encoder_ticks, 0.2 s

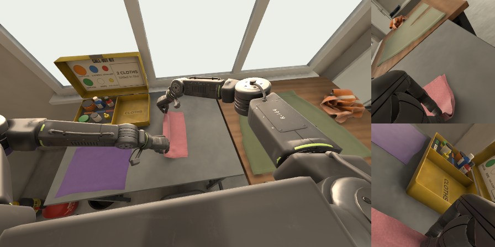R joints 77 13 -102 62 109 -39 -38, 579 42 52, -1 0 -100, 26 97 0, 0, tips 13 32 106, 14 44 106, 5 38 55, -8 35 48, -18 35 43. L joints 86 45 -122 126 60 -27 7, 342 57 51, 0 -1 -100, -11 99 -1, 0, tips 12 -32 105, 14 -45 106, 5 -38 54, -8 -35 48, -18 -34 44. Torso joints 738. Base. Head -9 56. Camera 125 -9 595, 55 -8 -83, -15 -99 0
2928,2193,891,2748,3286,1599,1617,0,13,32,106,14,44,106,5,38,55,-8,35,48,-18,35,43,3022,2563,662,3479,2735,1740,2130,0,12,-32,105,14,-45,106,5,-38,54,-8,-35,48,-18,-34,44,738,0,0,2048,1951,2687

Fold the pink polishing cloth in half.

2881,2119,903,2647,3281,1611,1583,0,13,45,102,15,35,102,5,38,55,-8,35,48,-18,34,44,3009,2593,615,3445,2751,1793,2055,0,14,-41,102,15,-37,103,5,-38,54,-8,-35,48,-17,-34,45,738,0,0,2048,1951,2687
